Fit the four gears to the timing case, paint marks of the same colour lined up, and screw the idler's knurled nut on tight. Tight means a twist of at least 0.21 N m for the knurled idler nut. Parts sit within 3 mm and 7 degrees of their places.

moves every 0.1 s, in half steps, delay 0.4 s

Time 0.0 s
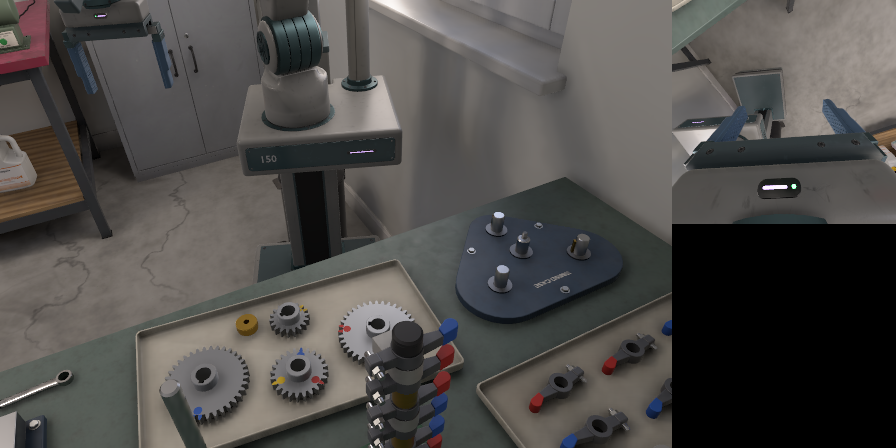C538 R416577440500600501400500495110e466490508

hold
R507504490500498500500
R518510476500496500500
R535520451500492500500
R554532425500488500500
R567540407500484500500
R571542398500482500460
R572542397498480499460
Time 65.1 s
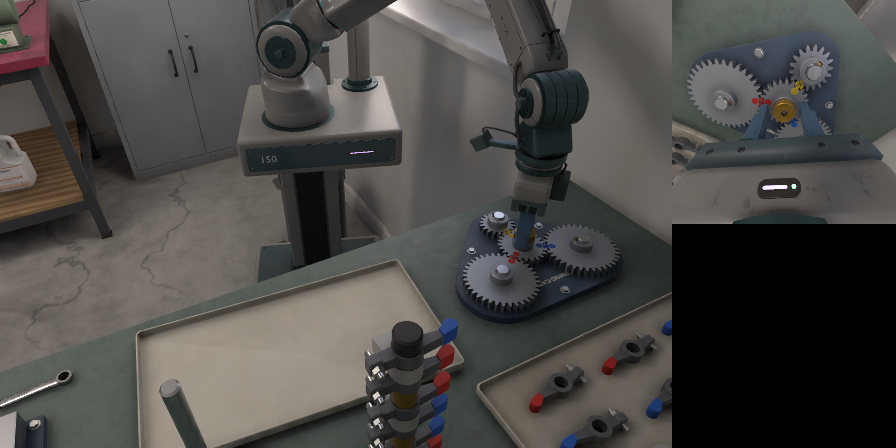C538 R569634407500600500533500595043e548535482

R500498500500378500500
R500500500499378502500
R500500500497376500500
R500498503500376500500e472486477
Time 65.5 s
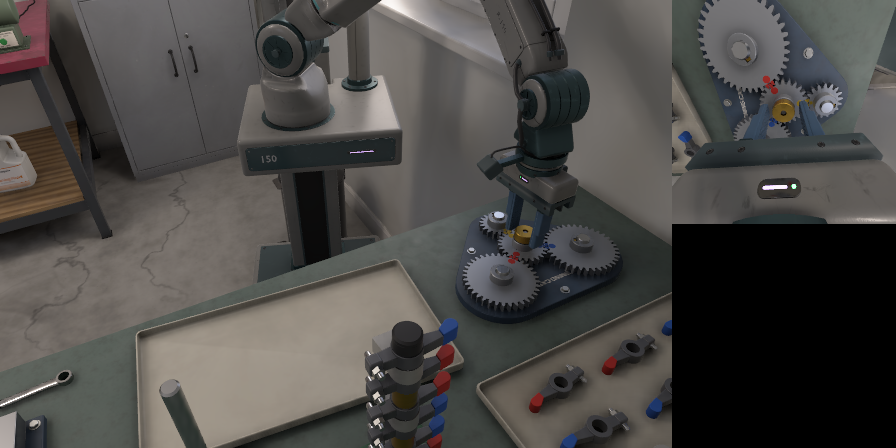C538 R569634407500600500446500584043e543529477

R500498500500378500500
R500500500499378502500
R498500499499378502500
R499500502499378502500
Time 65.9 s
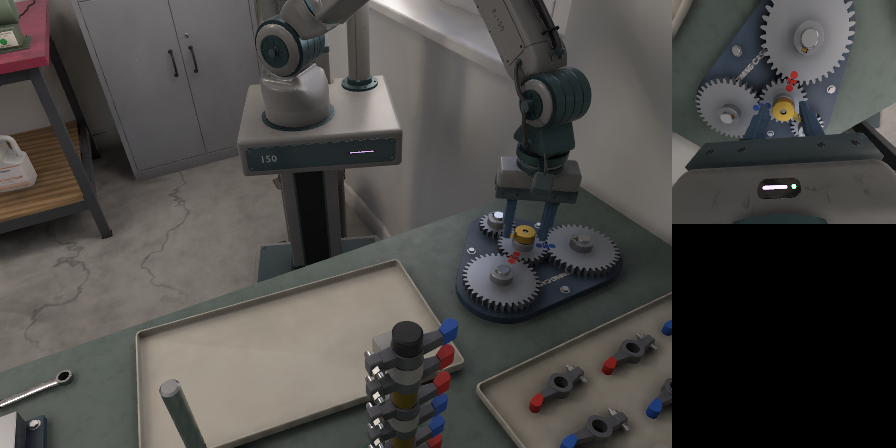C538 R569633407500600500401500511043e536525472

R500500500500378500500
R500498500500376500500e473494476
R498498499499376502500
R502500501499378502500
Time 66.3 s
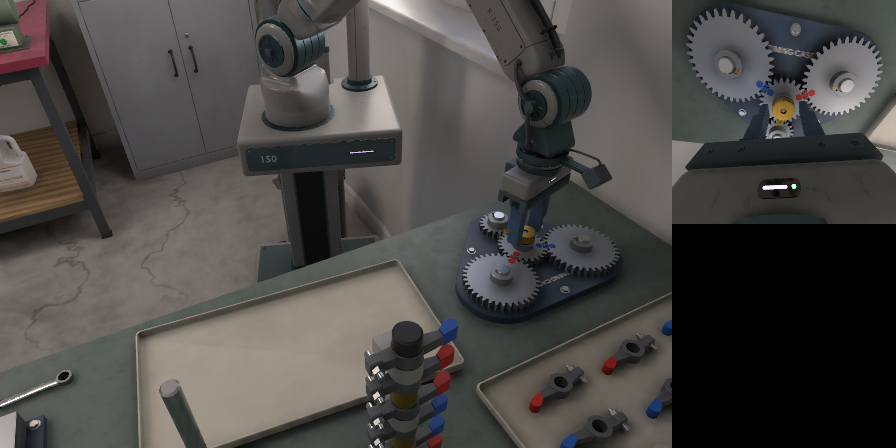C538 R569633407499600500429500430043e530523467

R500502500499378502500
R498500499500378500500
R499500502500378500500
R500500500499378502500
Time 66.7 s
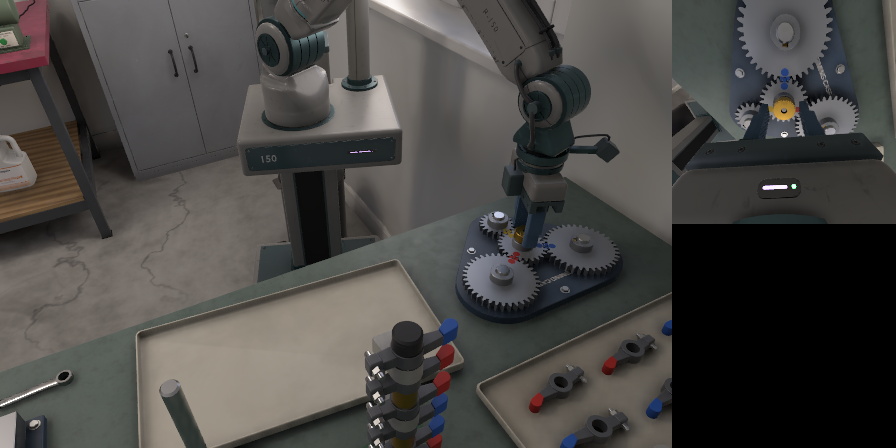C538 R569633407500600500511500401043e524522461

R500500500499376502500e475506477
R500500500500376500500
R500500503500378500500
R500500500499382502500
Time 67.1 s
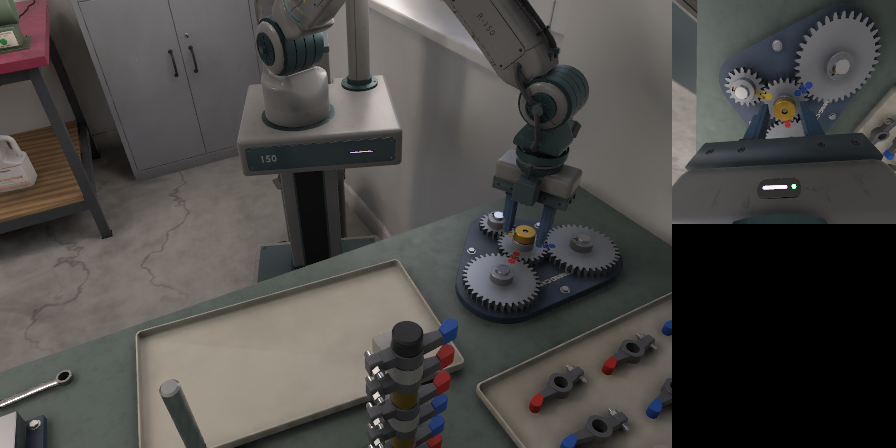C538 R569633407500600500584500446043e517522455

R500500500499398502500
R500500500500420500500
R499500502500456500500
R499500502500484500500
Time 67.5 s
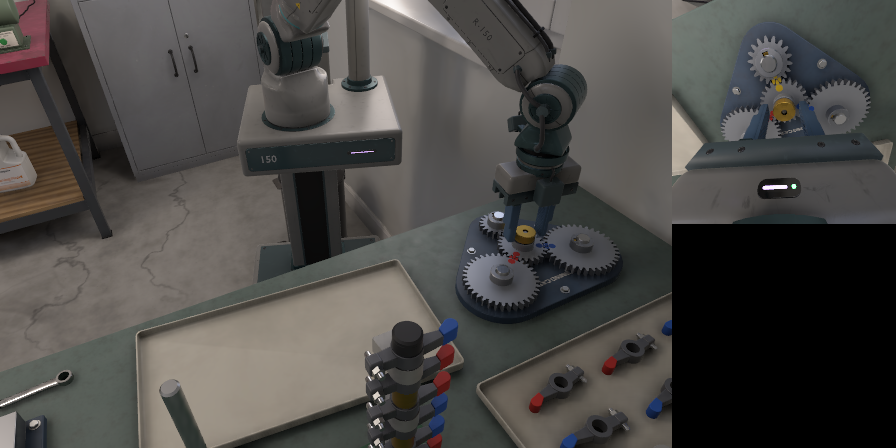C538 R569633407500600500595500531043e511523450

hold
hold
R498500499500502500460
R500500500500502500460
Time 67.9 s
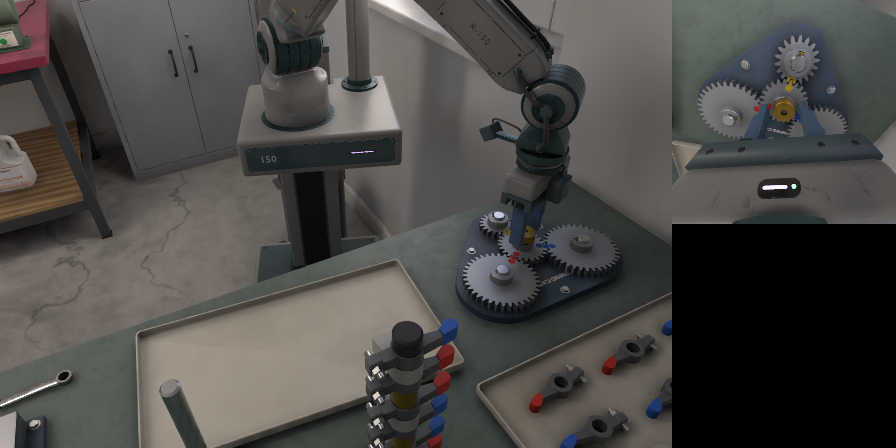C538 R569633407500600499570500572043e507525446

R500500500500500500465
hold
R500500500500504500500
R500500500501522498500
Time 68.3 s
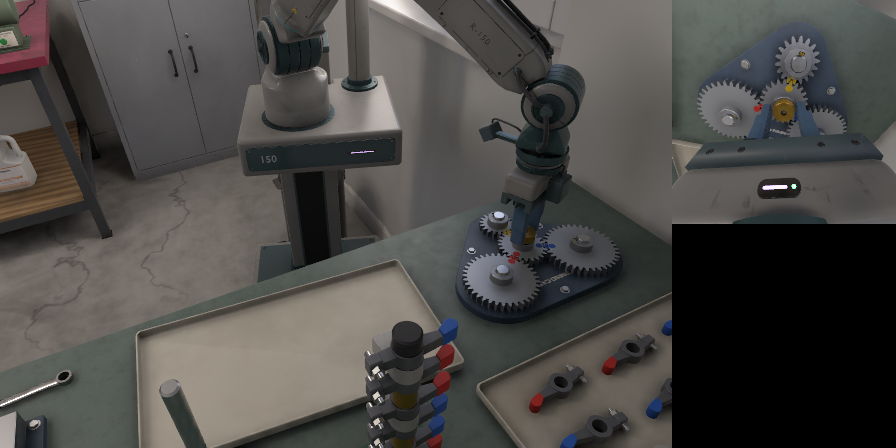C538 R569633407500600499570500572030e506525446

R500500500501546498500
R500500500501578498500
R500500500501604498500
R500500500501618498500
R500500500501620498500
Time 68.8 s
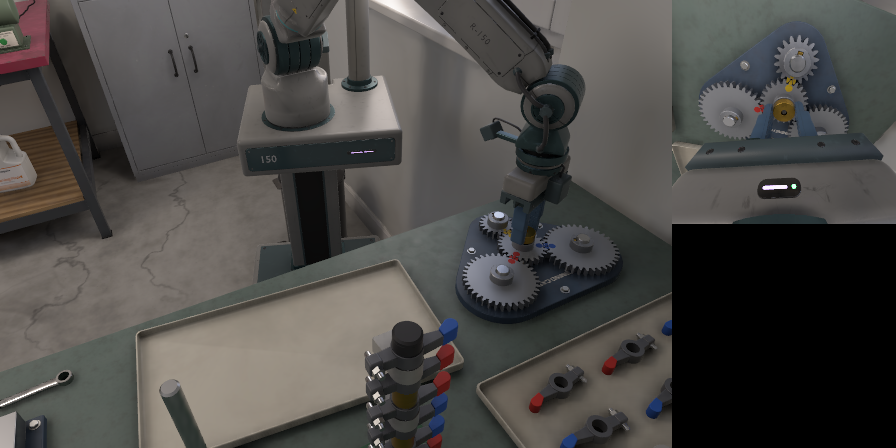C538 R569633407500600500574500567030e507525446

R498500499501620498500
R498500499501620498500
R498500499500620500500
R497500500500620500500
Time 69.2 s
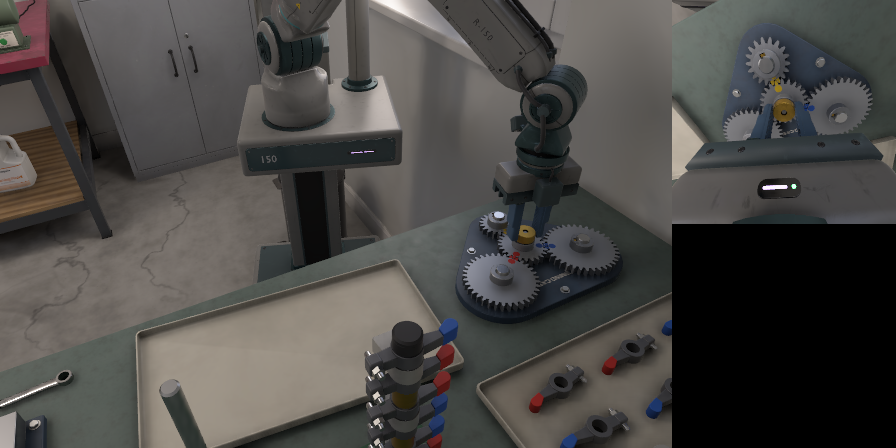C538 R569633407500600500600500505030e511523450

R497500500500620500500e532496531
R497500500500620500500
R496500499500620500500
R494500501500620500500
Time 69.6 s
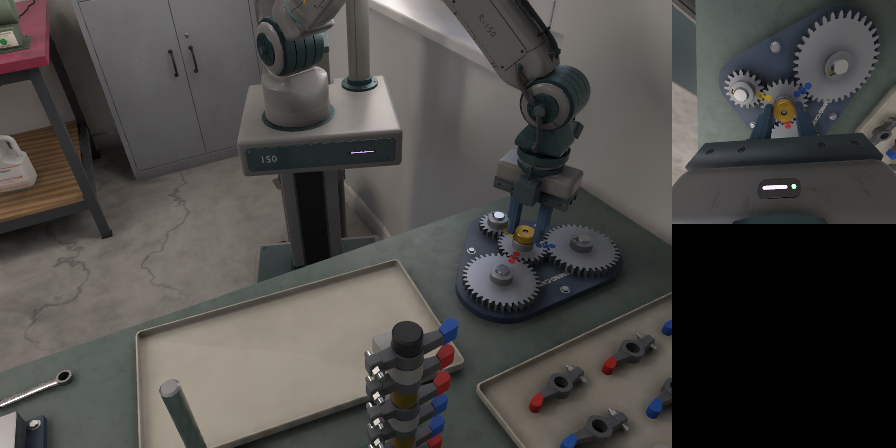C538 R570633407500600500568500427030e517522455

R494500501501620498500
R496500502501620498500e532506531
R496500502503620500500
R496500502503620500500
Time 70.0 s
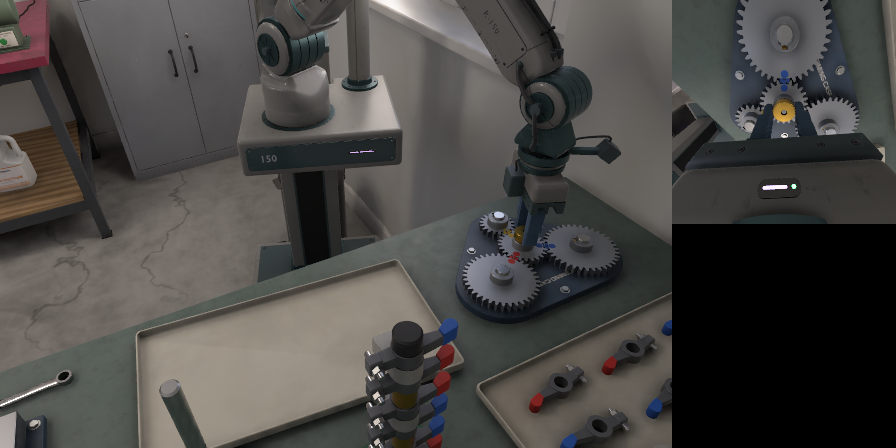C538 R570634407500600500488500401030e524522461

R496500502503620500500
R496500502503620500500
R496500502503620500500
R498500503501620498500
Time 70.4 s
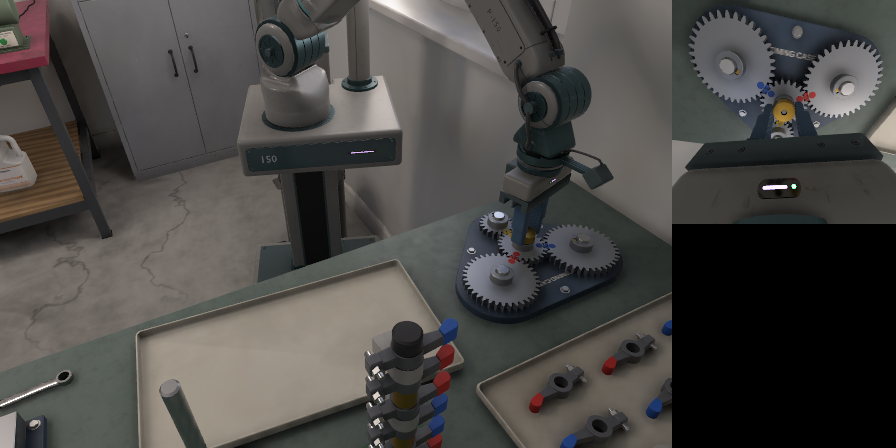C538 R569634406500600500416500445030e530523467

R498500503501620498500e533516529
R498500503501620498500
R499500502501620498500
R499500502501620498500
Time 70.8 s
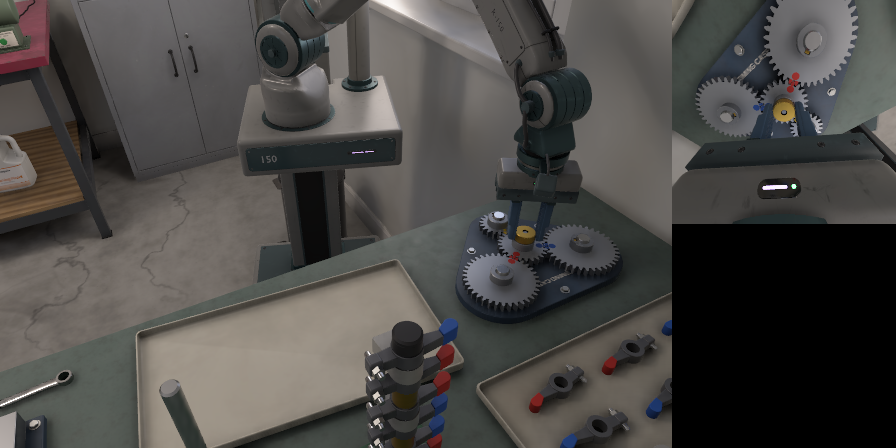C538 R569634406500600500404500529030e536525472

R499500502501620498500
R499500502503620500500e530528524
R500500500503612500500
R498500499502604501500
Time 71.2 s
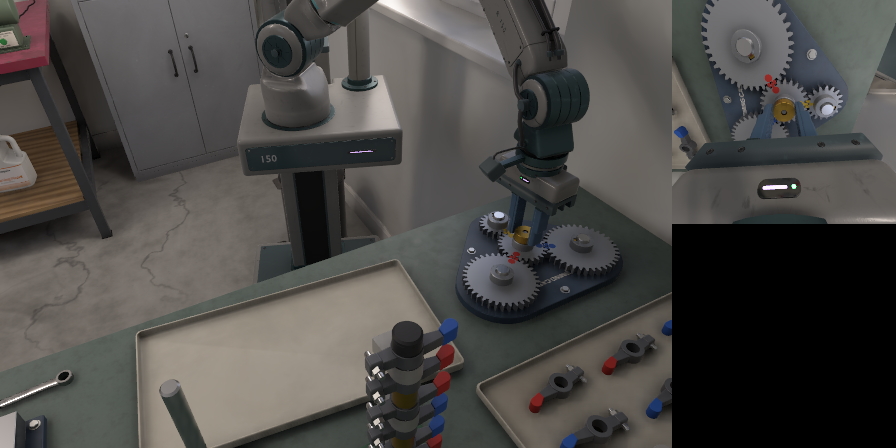C538 R569634407500600500461500592030e542529477

R498500499500594500500
R498500499500584500500
R498500499501574498500
R498500499500562500500
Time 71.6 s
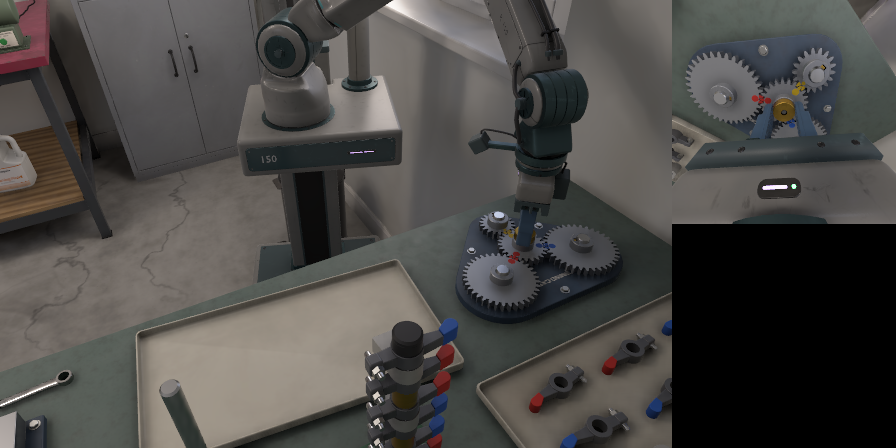C538 R569634407500600500543500590030e548534482

R497500500500538500500
hold
hold
hold
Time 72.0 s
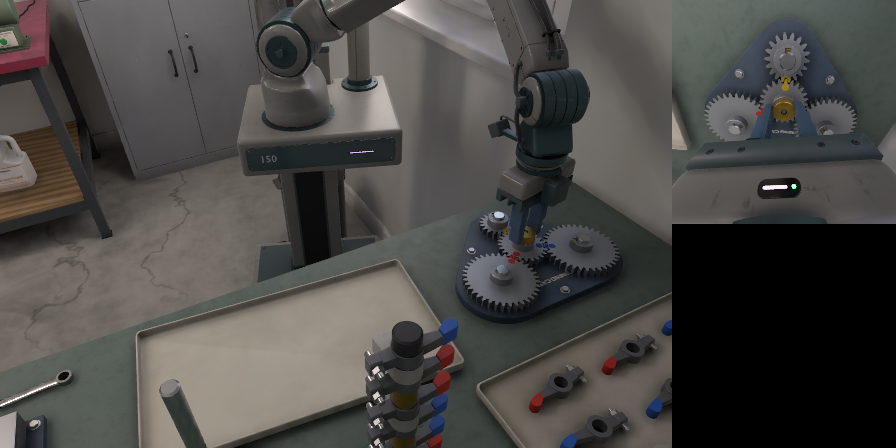C538 R569634407501600500587499549030e551538484

R498500499500502500500
hold
hold
R498500499500502500530
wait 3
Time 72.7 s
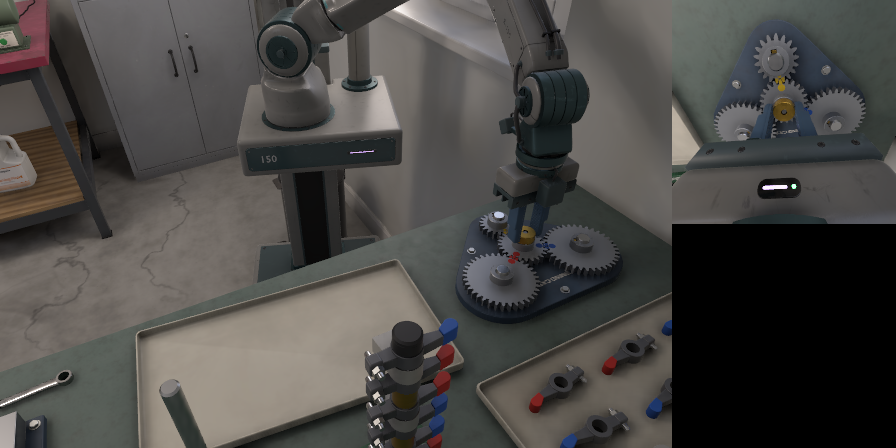C538 R569634407500600500594500534030e552538485

R500488500e502500504
R500468500e497490510
R499436502e489476512
R499406502
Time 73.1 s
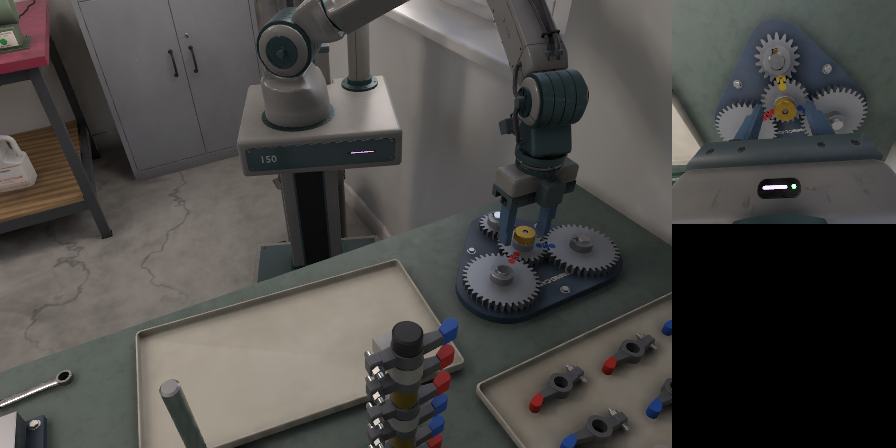C538 R569634406500600500594500533060e552539485

R499402502
R500422500
R498452499502500501500
R500478500
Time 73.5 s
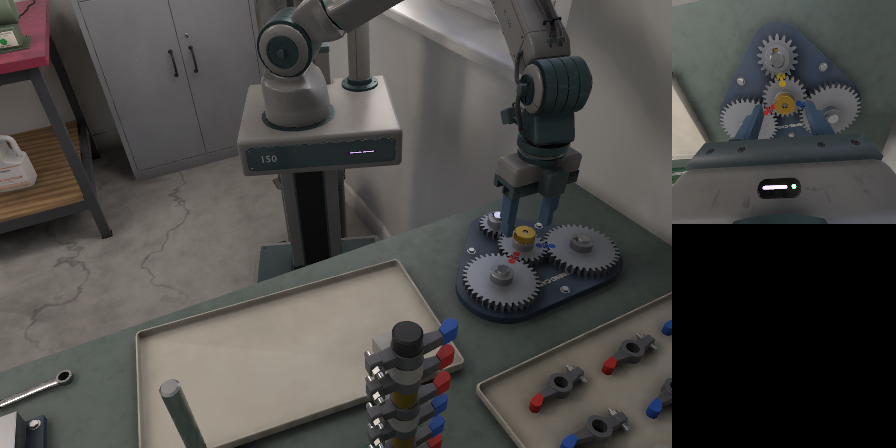C538 R569627406500600500594500533060e551536487

hold
hold
hold
hold
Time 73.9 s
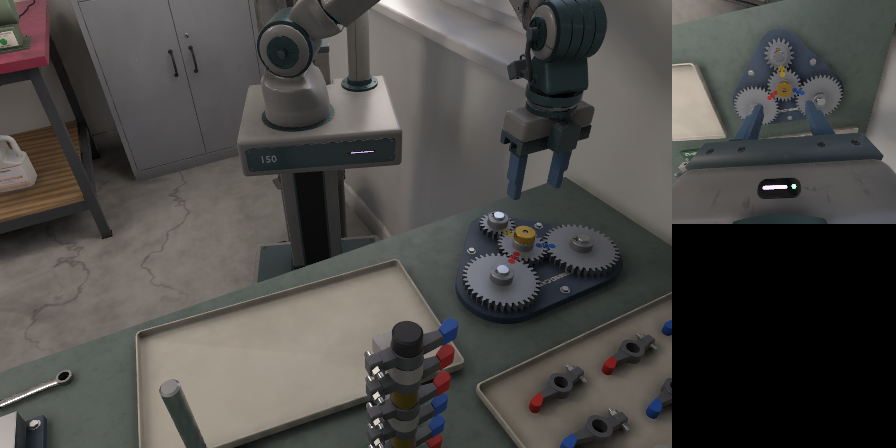C538 R569610407500600500594500533060e547529489

hold
hold
hold
hold
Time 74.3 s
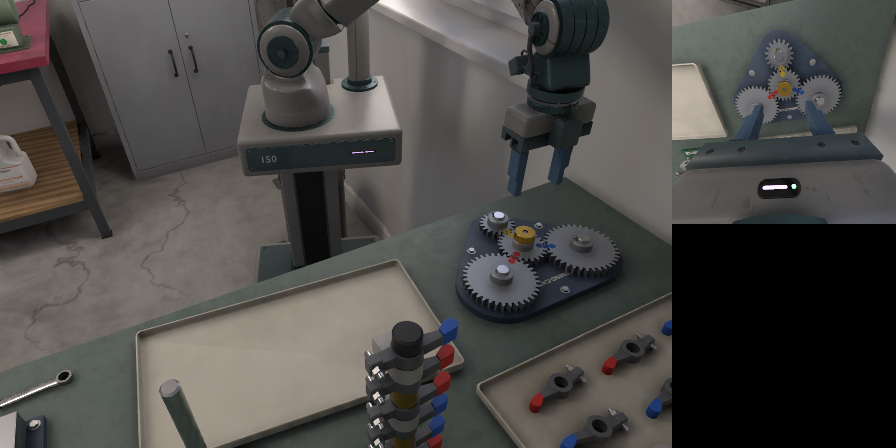C538 R569610407500600500594500533060e547529489

hold
hold
hold
hold
